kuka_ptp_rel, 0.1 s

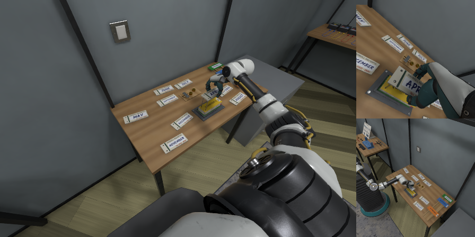R joints 15 61 82 67 -63 -12, 482 -573 137, 0 -2 -100, 100 7 0, 52, tips 15 13 124, 24 80 125, 6 80 125, -10 43 56, -22 42 51. Torso joints 360. Base. Head -34 49. Camera 76 -40 661, 52 -37 -77, -56 -83 2

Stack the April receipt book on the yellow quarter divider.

PTP_REL {A1 -0.02, A2 -0.03, A3 -0.11, A4 0.02, A5 0.08, A6 -0.12}
GRIP(36.5)
